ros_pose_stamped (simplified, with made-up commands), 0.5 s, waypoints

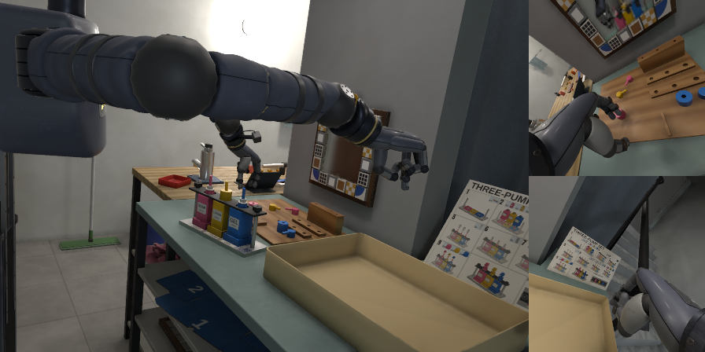R 688 -332 296, 43 1 -90, 90 -1 43, 0, tips 21 44 80, 18 47 124, 6 44 75, -10 40 66, -22 39 60. L 541 272 124, -1 0 -100, -81 -58 1, 43, tips 15 -18 124, 24 -76 126, 6 -76 125, -10 -40 66, -21 -39 60. Base. Camera 211 -1005 456, 28 93 -22, 96 -26 12
right_pose: {position: {x: 0.6876, y: -0.3316, z: 0.2965}, orientation: {x: 0.691, y: 0.688, z: 0.159, w: 0.152}}
right_gripper: {position: 0.0000}
right_thumb: {thumb_x: 0.0211, thumb_y: 0.0437, thumb_z: 0.0803}
right_index: {index_x: 0.0177, index_y: 0.0470, index_z: 0.1243}
right_middle: {middle_x: 0.0058, middle_y: 0.0437, middle_z: 0.0746}
right_ring: {ring_x: -0.0103, ring_y: 0.0402, ring_z: 0.0658}
right_little: {little_x: -0.0221, little_y: 0.0390, little_z: 0.0597}
left_pose: {position: {x: 0.5407, y: 0.2718, z: 0.1244}, orientation: {x: 0.889, y: -0.458, z: -0.003, w: 0.002}}
left_gripper: {position: 0.0435}
left_thumb: {thumb_x: 0.0153, thumb_y: -0.0176, thumb_z: 0.1244}
left_index: {index_x: 0.0237, index_y: -0.0760, index_z: 0.1256}
left_middle: {middle_x: 0.0059, middle_y: -0.0762, middle_z: 0.1251}
left_ring: {ring_x: -0.0097, ring_y: -0.0404, ring_z: 0.0660}
left_little: {little_x: -0.0214, little_y: -0.0392, little_z: 0.0596}
base: {forward: 0.0000, left: 0.0000, turn_left: 0.000}

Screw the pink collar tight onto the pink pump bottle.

right_pose: {position: {x: 0.6884, y: -0.3306, z: 0.2959}, orientation: {x: 0.691, y: 0.689, z: 0.159, w: 0.152}}
right_thumb: {thumb_x: 0.0211, thumb_y: 0.0439, thumb_z: 0.0800}
right_index: {index_x: 0.0176, index_y: 0.0472, index_z: 0.1239}
right_ring: {ring_x: -0.0103, ring_y: 0.0402, ring_z: 0.0657}
right_little: {little_x: -0.0228, little_y: 0.0390, little_z: 0.0609}
left_pose: {position: {x: 0.5871, y: 0.3404, z: 0.0715}, orientation: {x: 0.931, y: -0.365, z: -0.002, w: 0.001}}
left_gripper: {position: 0.0438}
left_thumb: {thumb_x: 0.0151, thumb_y: -0.0176, thumb_z: 0.1245}
left_index: {index_x: 0.0235, index_y: -0.0764, index_z: 0.1256}
left_middle: {middle_x: 0.0059, middle_y: -0.0760, middle_z: 0.1250}
left_ring: {ring_x: -0.0097, ring_y: -0.0396, ring_z: 0.0661}
left_little: {little_x: -0.0212, little_y: -0.0393, little_z: 0.0597}
